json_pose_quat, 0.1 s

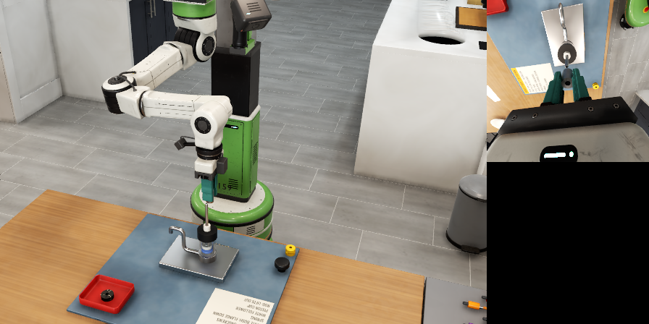R 815 243 254, 0 0 -100, -100 -4 0, 21. Base. Camera 1951 704 1078, -82 -27 -51, -32 95 2
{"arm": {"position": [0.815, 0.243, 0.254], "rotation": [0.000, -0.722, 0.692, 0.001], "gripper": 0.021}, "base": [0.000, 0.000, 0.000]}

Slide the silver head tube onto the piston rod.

{"arm": {"position": [0.815, 0.234, 0.255], "rotation": [-0.001, -0.721, 0.692, 0.001], "gripper": 0.000}}
